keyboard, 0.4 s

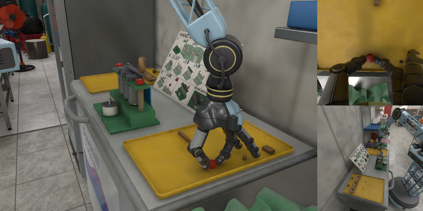R 141 399 567, -1 100 0, 91 0 41, 18, tips 0 -22 175, 30 109 169, 0 19 177, -30 117 164. Base. Camera 1286, 0 39 92, 100 0 0

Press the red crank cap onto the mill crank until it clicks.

> r22 w1 x15 index 0 -3 2 ring 0 -9 6
